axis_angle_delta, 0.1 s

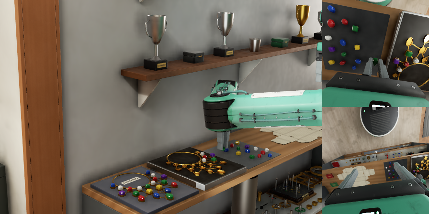R 402 -136 312, 0 0 -100, 0 100 0, 110. L 654 107 45, 1 0 -100, 1 100 0, 17. Camera -387 1483 671, 68 -68 -27, -71 -71 2

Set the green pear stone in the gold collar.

right position: 0.0 0.0 0.0; rotation: -0.55 -0.83 -0.05 0.1
left position: -2.3 3.0 1.5; rotation: -0.24 0.97 0.01 0.2; gripper: 0.0
